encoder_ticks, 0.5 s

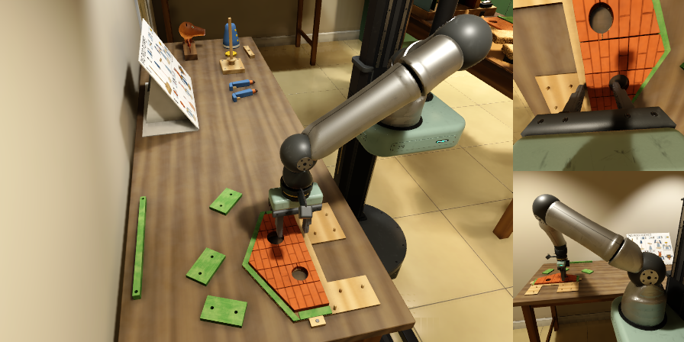R joints 17 56 -53 96 53 56 91, 379 -435 39, 0 0 -100, -1 -100 0, 53. Torso joints 463. Base. Camera 926 -638 690, -76 16 -63, 21 98 0
2240,2691,1447,3140,2655,2686,3080,53,463,0,0,2048

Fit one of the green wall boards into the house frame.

2360,2673,1479,3061,2781,2693,3116,76,463,0,0,2048
